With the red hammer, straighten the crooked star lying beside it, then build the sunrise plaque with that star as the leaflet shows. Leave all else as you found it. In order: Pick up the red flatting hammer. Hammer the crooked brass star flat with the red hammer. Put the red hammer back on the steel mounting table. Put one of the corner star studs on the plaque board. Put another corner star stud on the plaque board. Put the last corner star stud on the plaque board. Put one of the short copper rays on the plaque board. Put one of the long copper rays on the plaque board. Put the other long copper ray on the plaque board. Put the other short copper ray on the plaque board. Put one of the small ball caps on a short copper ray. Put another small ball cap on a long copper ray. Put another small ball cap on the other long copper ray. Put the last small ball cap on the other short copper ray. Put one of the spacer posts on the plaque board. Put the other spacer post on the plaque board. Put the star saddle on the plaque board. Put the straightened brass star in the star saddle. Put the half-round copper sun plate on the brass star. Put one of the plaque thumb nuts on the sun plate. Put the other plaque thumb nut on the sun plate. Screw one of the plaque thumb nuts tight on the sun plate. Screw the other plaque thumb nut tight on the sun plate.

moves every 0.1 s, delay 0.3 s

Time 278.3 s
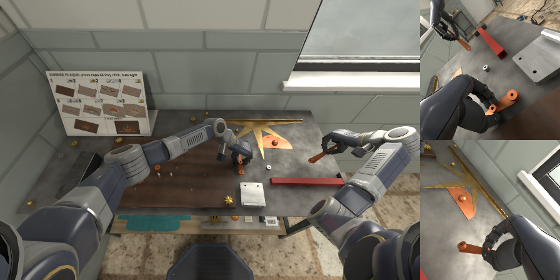C553 R615647346499600504463496593001t516538623i522550622m509559626r490543556l478541551e575621273 L529666344504600500400504506012t515469625i524442626m506442626r490460566l479461560e441601303 E500553

Lt501485495i498506497m500504497r500499498l500500498
Lt502477492i498510496m499507495r500500497
Lt502476491i498511496m499509495r500500497l501500497
Lr500500497
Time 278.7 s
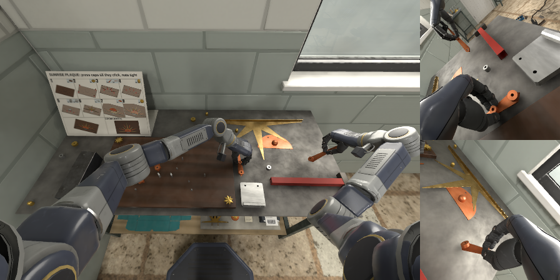C553 R615647346499600504463496593000t517539624i522550622m507559625r490543556l478541551e575621273 L529666344504600500400504506009t515468625i524444626m506444625r490460566l479461559e441601303 E500553

Lr500500497l501499497
Lr500500497
hold
Lt504479492i497511495r500500497l500500498
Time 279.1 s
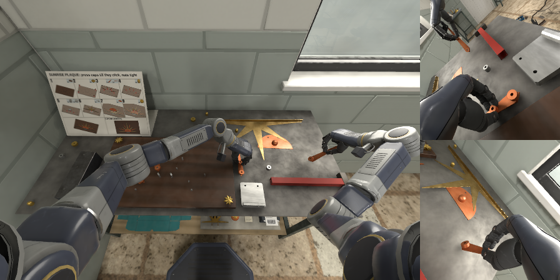C553 R615647346499600504463496593000t517539624i522550622m507559625r490543556l478541551e574621273 L529666344504600500400504505006t514466624i525444626m506444625r490460562l479461556e440601303 E500553

hold
R497499499
R488499500 Lr500499498l500499498
R477499500
R471499500
R469499500 Lt505479493i497512496r499499499l500499499
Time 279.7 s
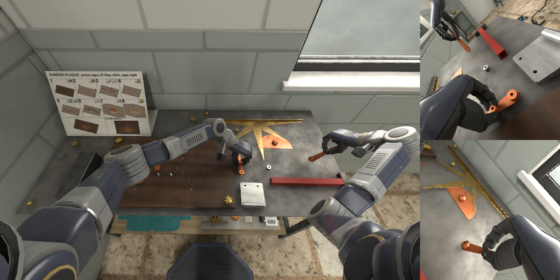C553 R614647346499600504463496593000t517539624i522550622m507558625r490543556l478541551e573621273 L529666344504600500400504505006t514466624i524444625m506444625r491460558l479460553e440601302 E500553

R472501500
R479504500 L499502498500500501500
R492508501 Lr500498499
R505511500
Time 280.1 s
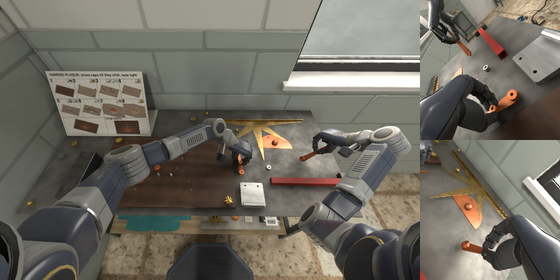C553 R602647347499600504463496593000t517539624i522550622m507559625r490543556l478541551e567625269 L529666344504600500400504506006t514466624i524444626m506444625r490459557l478458551e440601302 E500553

R512512500i500497500m498485492
R513512500t500513495m500500502
R511512500t498497502i501503502m501507506r500497510l501498508
R506507499t499499502i501499501m501505506 Lt506478492
